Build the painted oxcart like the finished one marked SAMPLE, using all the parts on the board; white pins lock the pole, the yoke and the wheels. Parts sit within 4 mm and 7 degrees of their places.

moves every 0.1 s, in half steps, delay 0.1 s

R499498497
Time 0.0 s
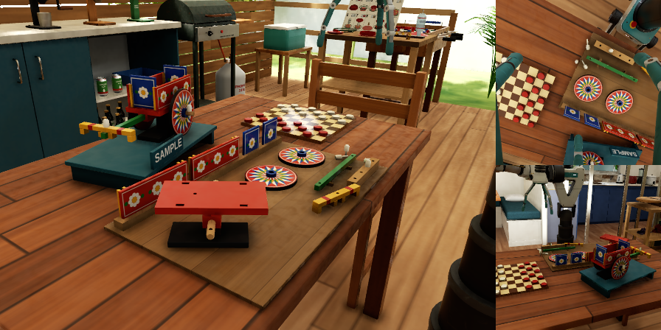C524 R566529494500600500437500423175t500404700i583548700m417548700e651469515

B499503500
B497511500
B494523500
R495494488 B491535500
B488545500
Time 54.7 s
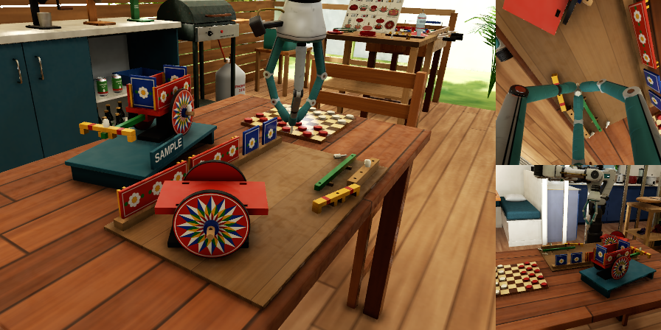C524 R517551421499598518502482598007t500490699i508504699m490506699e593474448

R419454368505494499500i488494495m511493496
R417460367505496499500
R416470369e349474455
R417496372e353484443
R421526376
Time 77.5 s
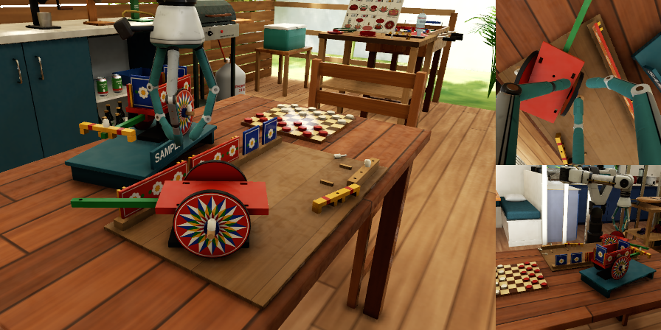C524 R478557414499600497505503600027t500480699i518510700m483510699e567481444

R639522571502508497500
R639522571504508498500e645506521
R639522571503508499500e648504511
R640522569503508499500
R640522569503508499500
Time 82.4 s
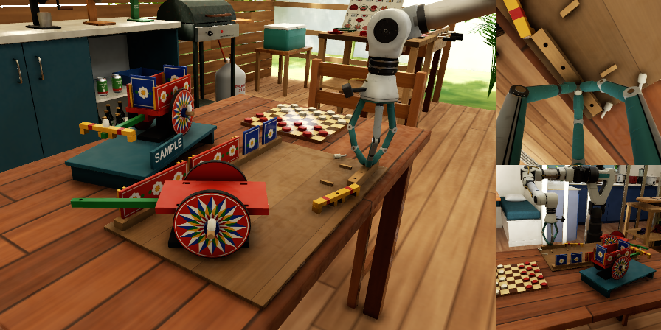C524 R571590465500600500516500599007t500490699i508505699m490506699e648487433

hold
R499484497
R499468497
R495448493
R484434484500496500500
R455428465501486498500
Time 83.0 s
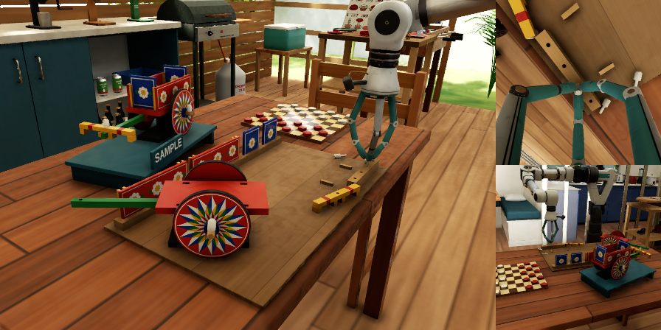C524 R570584464500600500516500599007t500490699i508505699m490506699e650486432

R424428443501474498500
R399436423501460498500e441498538
R384444413500448500500e421492545
R376452406498440499500
R373456404498438499500
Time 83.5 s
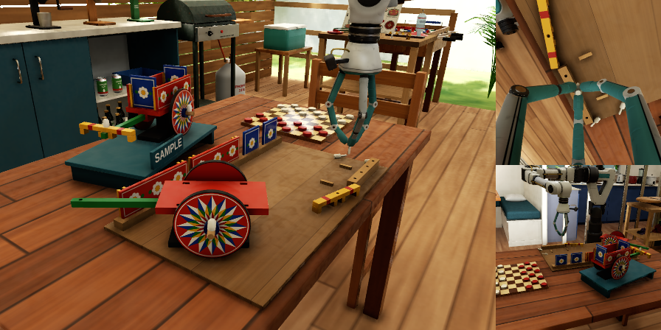C524 R550571450500600501488499599007t500490699i508505699m490506699e637485439

R371460403498438499500
R373462404498438499500
R371462403500438500500
R372462401500438500500e359486525
R372462401498440499500e352482517
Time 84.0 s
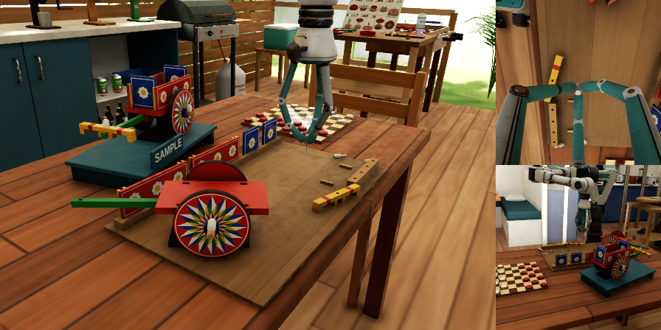C524 R524564431501600500446500584007t500490699i508505699m490506699e609483448

R374462402498444499500
R373466404498456499500
R371470403499470502500
R372478401499482502500
R374492402
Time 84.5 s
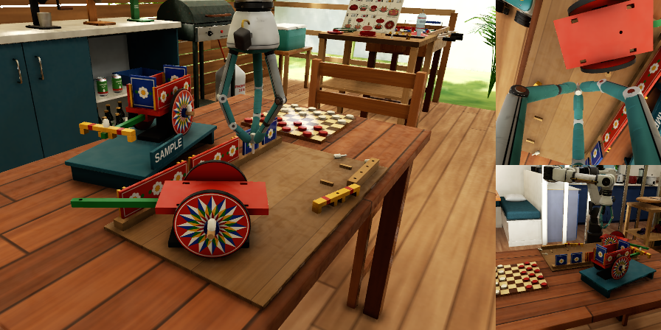C524 R497557411502600500424502564007t500490699i508505699m490506699e576480447

R389518413e368508461
R407542428
R440552452
R468546472502502501500i488495495m511492495
R489530487
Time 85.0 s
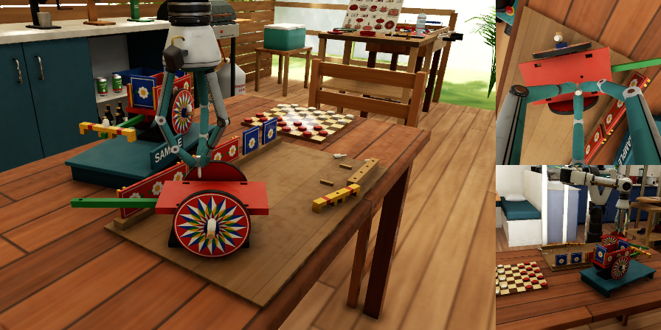C524 R479565398503600500423502563007t500490699i508505699m490505699e555483440

hold
hold
hold
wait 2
R501502498501498503500
R501508498
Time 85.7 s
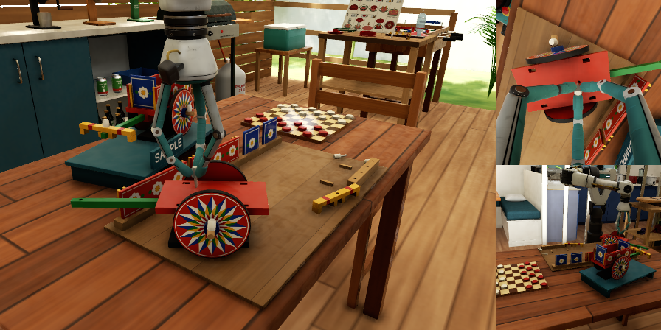C524 R479567398502600501423501564007t500490699i508505699m490505699e555484440

R500510500501498505500i488494495m512493495
R500512500
R500510500502500504500
R499508497
R499506497
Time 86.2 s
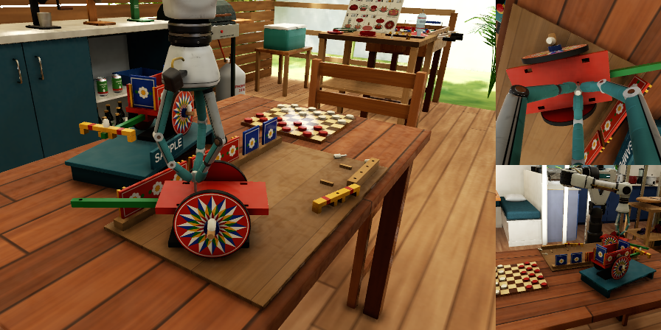C524 R479569398499600502422498563007t500490699i508505699m490505699e556485440

R500506496
R501506498
R501508498
R501508498
R499510497
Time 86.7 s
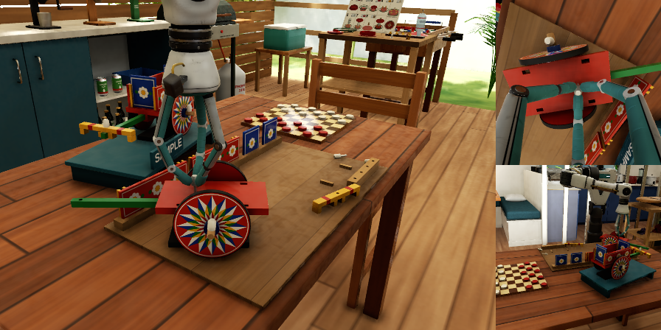C524 R479571398499600502422498563007t500490699i508505699m490505699e556486440

R499512497
R500514496
R501514498
R501510498
Ri489493495m512494495
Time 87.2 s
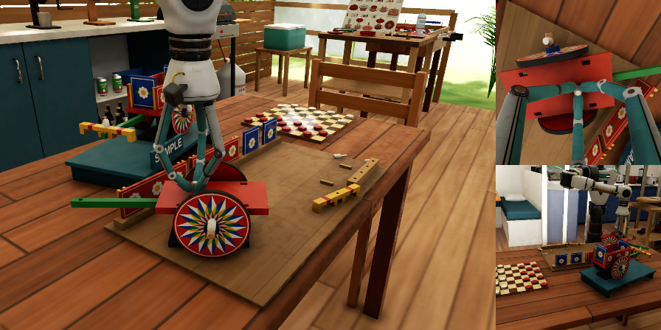C524 R479574398499600502422498563007t500490699i508505699m490505699e556488440

hold
hold
Rt500506498i491495497m508495497
Rt500502499i497499499m502499499
Rt500499500i501500500m499500500
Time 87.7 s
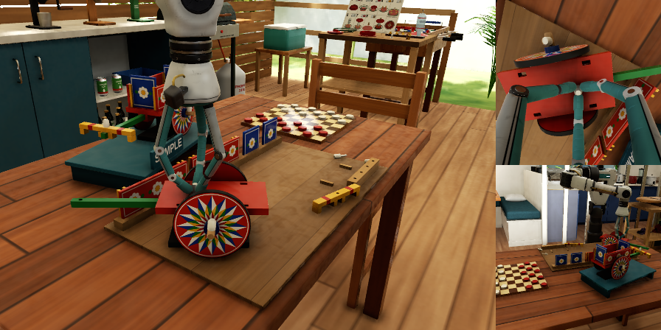C524 R479574398499600502422498563008t500490699i508505699m490506699e556488440

Rt500499500i501501500m499500500
Rt500498500i501501500m499501500
Rt500498500i502501500m498501500
Rt500497500i503501500m497502500
Rt500497500i504502500m498501500
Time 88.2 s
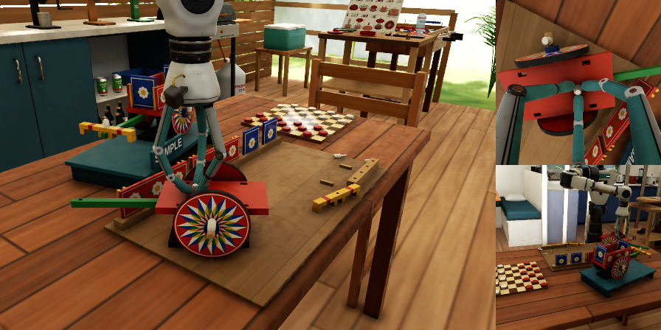C524 R479574398499600502422498563015t500486699i511507700m487508699e556488440

hold
Rt500498500
R500494496t500499501
R500482496
R503464499t500499500i501501500m499501500
R510440510500502500500
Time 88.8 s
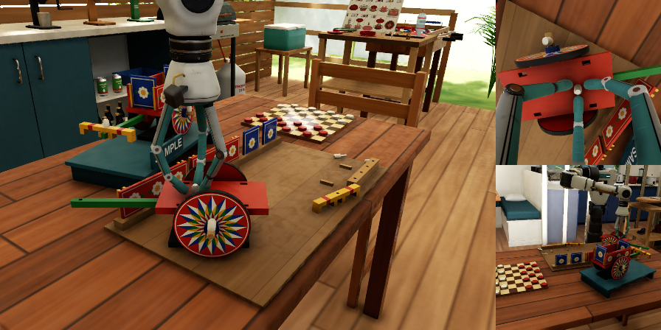C524 R479573398499600502422498563020t500483700i514508700m486508699e556487440

R527424529500506500500t500499500
R554428559500514500500m499500500
R581446588500520500500
R599476610498526499500e636488537
R607498619498530499500
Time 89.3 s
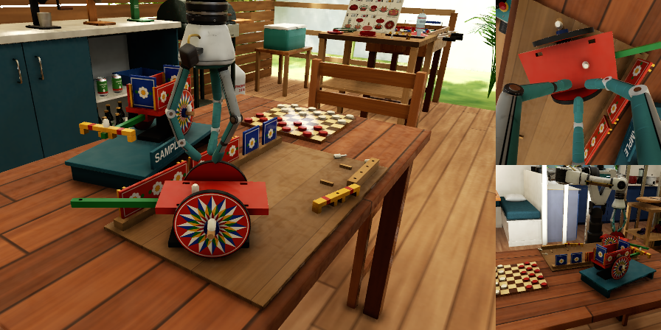C524 R488561409499600502428498569023t500482700i515509700m485509699e572481446

R609516620498532499500
R608526617499532497500
R608530617501532498500
R605530618501532498500
R607530619500532500500
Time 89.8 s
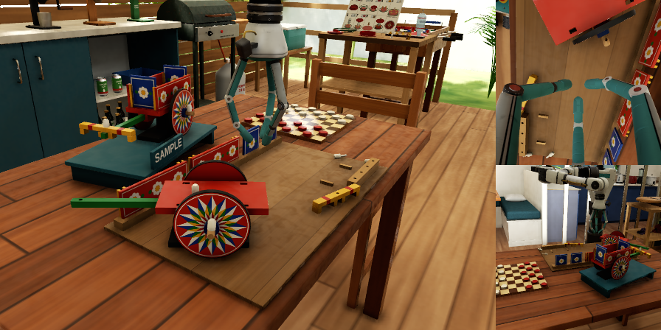C524 R510565434499600500445499584023t500482700i515509700m484509699e600484449

R607530619500532500500e612508486
R607530619500530500500e602502483
R607530619501526498500
R607532619501520498500
R607534619501514498500
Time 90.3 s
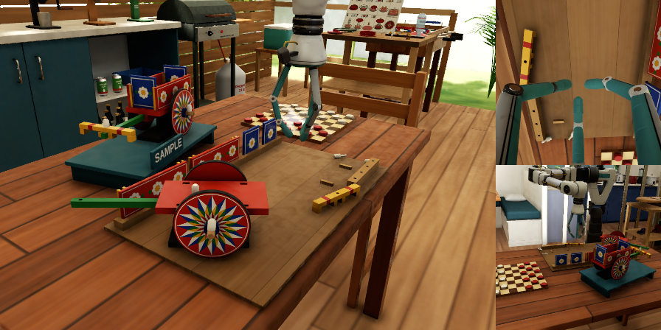C524 R532572459500600500464500593023t500482700i515509700m484509699e621485445

R607536619
R604540615
R594548605
R581552588
R557548561
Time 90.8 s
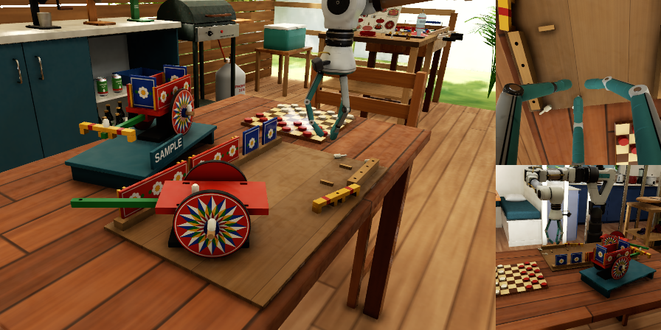C524 R553581483500600499468501595023t500482700i515509700m484509699e630488442

R535540536
R517524514
hold
hold
R499498497
